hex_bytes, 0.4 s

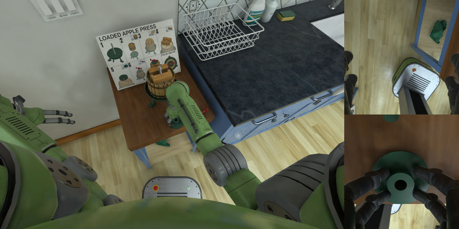R 22 739 360, 0 100 1, 92 0 39, 32, tips 18 -24 147, 18 24 146, -18 24 147, -18 -24 146. L -483 571 244, 4 99 15, 87 -10 48, 126, tips 18 74 147, 18 -74 147, -18 -74 147, -18 74 147. Base. Head 0 62. Camera 1562, 0 88 47, 100 0 0

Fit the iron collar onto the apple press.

800800800800800800F958018987C280073B7B280072F7AC8008CC7B3800800800800800800000800800800800800800800800800800800800800800800800800
